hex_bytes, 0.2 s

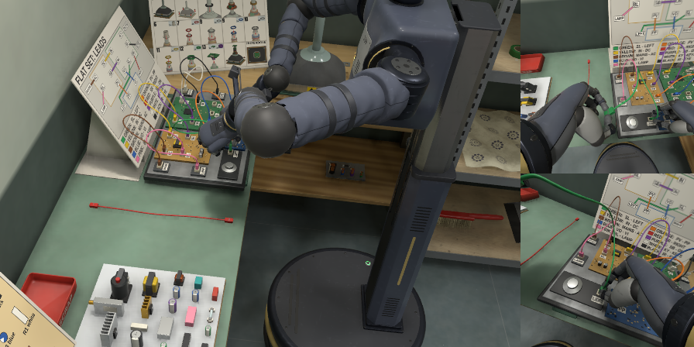R -10 1059 1360, -6 94 -34, -99 -2 12, 0, tips 15 36 124, 17 54 125, 6 45 63, -10 42 56, -22 42 51. L -35 943 1207, 19 84 51, 95 -29 14, 1, tips 18 -34 106, 18 -57 107, 7 -45 62, -10 -43 56, -22 -42 51. Base. Camera 1899, 5 65 76, 100 -7 0

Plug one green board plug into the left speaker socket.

7EC7FF8337EB7F7817FFE800800800800800800800800800800800800800800800800800800800800800FFF800800800800800800800800800800800800800800800800800800
